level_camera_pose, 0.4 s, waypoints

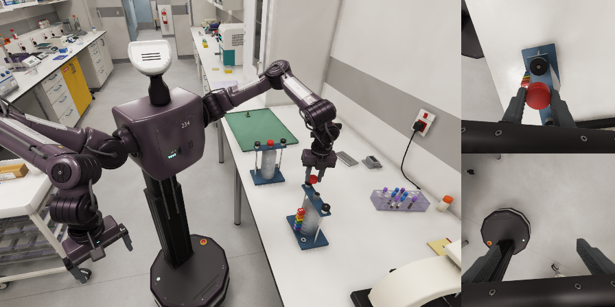R -327 586 332, 0 100 0, -71 0 -71, 110. L 310 616 676, 0 100 0, 100 0 -9, 34. Base. Camera 901, -1 59 81, 100 1 0
R418647333500600500429500429110 L577654419500600500600500491034 B500500500

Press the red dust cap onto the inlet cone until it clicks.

R418647332500600500429500429110 L581656410500600500600500492000
